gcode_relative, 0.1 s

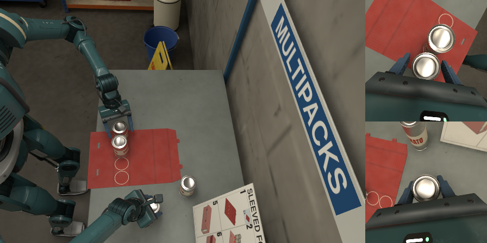R 521 -232 891, 44 25 -86, 48 -88 -1, 56. L 397 68 891, 15 -47 -87, -95 -32 1, 78. Base. Camera 513 -471 1878, 12 50 -86, 99 -8 9

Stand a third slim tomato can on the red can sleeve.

T1 G91 G1 X-6.4 Y9.6 Z8.2 A-0.2 B-0.1 C3.8 S44.5
T2 G91 G1 X-1.1 Y7.4 Z13.4 A-0.8 B0.1 C-0.5 S72.0
